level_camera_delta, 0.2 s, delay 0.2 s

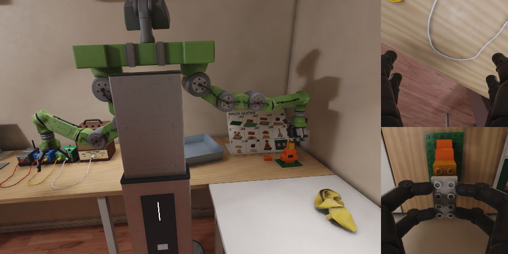R 610 519 1171, 0 100 0, -10 0 99, 27, tips 21 -21 130, 18 21 129, -18 21 129, -18 -20 129. L -750 537 1011, 0 100 0, 82 0 58, 126, tips 18 74 147, 18 -74 147, -18 -74 147, -18 74 147. Base. Camera 673, -1 33 94, 100 4 0

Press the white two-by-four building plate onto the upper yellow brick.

R475503498499500500485t498518489i501474483m500474483r501524485 L500500500500500500500 B500500500
